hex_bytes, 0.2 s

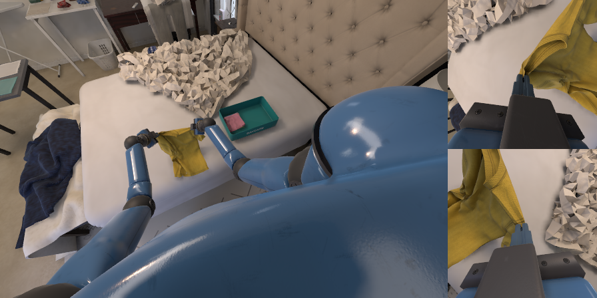R -199 785 579, -53 73 43, -1 -52 85, 2. L -412 758 504, 2 73 69, 59 54 -59, 2. Base. Camera 999, 0 88 48, 100 0 0

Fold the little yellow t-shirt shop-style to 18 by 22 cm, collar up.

7D17C07C3800800800F2E8238597D9800800800FE4864822800
